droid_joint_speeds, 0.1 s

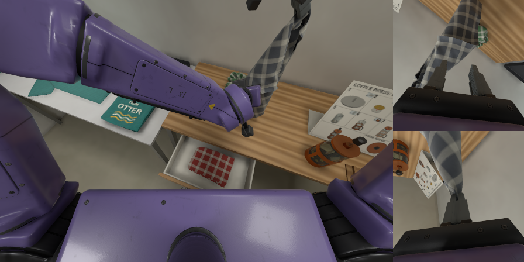R joints 150 19 44 77 56 124 -123, 570 -283 1365, 28 -68 -68, 94 35 4, 3. L joints 149 -1 65 116 -104 -49 155, 430 -166 1205, 72 -48 -50, 25 86 -45, 47. Torso joints 824. Base. Head 0 62. Camera 115 0 1522, 47 0 -88, 0 -100 0

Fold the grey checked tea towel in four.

[-0.04, -0.18, -0.21, -0.33, 0.15, 0.44, -0.03, 1.00, 0.04, -0.09, -0.01, 0.02, -0.09, -0.09, 0.00, 0.50, 0.000, 0.000, 0.000, 0.00, 0.00, 0.00]
